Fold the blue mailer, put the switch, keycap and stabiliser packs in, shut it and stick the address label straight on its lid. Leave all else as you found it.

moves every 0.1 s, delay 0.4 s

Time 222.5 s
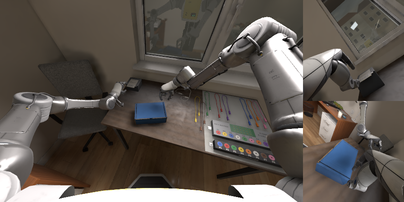C549 R527643380499600500400499499020t514525634i516576636m507547580r489543572e582529331 L448644412522563575482578440022t514476634i517423635m507453580r489456571e386579309 E500549

hold
hold
L504509508500497500500
L509519517500493500500
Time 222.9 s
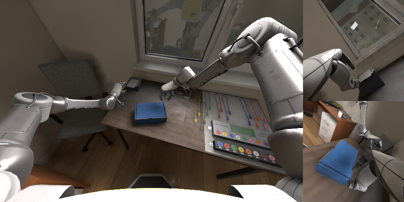C549 R527643379500600500400500499020t514525634i516576636m507547580r489543572e583529331 L448644412522563575482578440022t514476634i517423635m507453580r489456571e387579309 E500549

L512524521500492500500
L511522522500492500500
L510515520500493501500
L508509518
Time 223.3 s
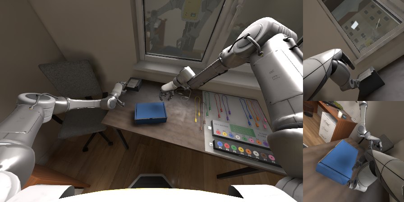C549 R527643379500600500400500499020t514525634i516576636m507547580r489543572e583529331 L449646415520563575484578440022t514476634i517423635m507453580r489456571e388581310 E500549

L506504516
L505502515501499500500
L504500509
hold
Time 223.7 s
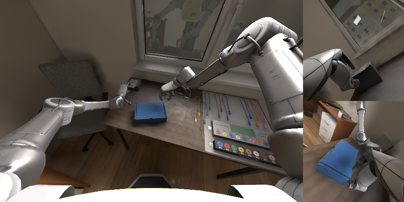C549 R527643379500600500400500499020t514525634i516576636m507547580r489543572e583529330 L452654423513563577489578438022t514476634i517423635m507453580r489456571e401591313 E500549

hold
hold
hold
hold
